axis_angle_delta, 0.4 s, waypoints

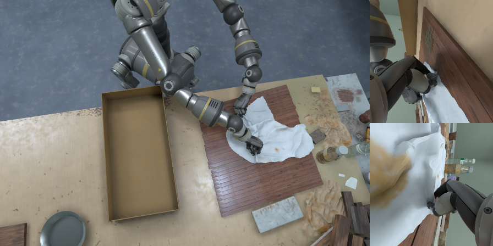R 835 -302 18, 46 -51 -73, 74 67 0, 0, tips 12 39 100, 14 49 104, 5 38 53, -9 36 47, -18 35 43. L 698 -169 18, 62 -28 -73, 40 91 -1, 0, tips 13 -35 102, 14 -46 104, 6 -38 53, -9 -35 47, -18 -35 43. Camera 705 -681 1123, -18 27 -95, 81 58 1

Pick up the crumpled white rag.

right position: 0.1 -0.1 0.3; rotation: -0.13 0.97 -0.21 0.2; thumb: 0.5 2.4 -1.4; index: 0.6 -2.9 -1.7; ring: 0.0 0.0 0.0; little: 0.0 0.0 0.0
left position: 0.1 0.1 0.2; rotation: 0.89 0.45 0.11 0.3; thumb: 0.4 -2.9 -1.7; index: 0.7 2.9 -1.9; ring: 0.0 0.0 0.0; little: 0.1 0.1 0.1
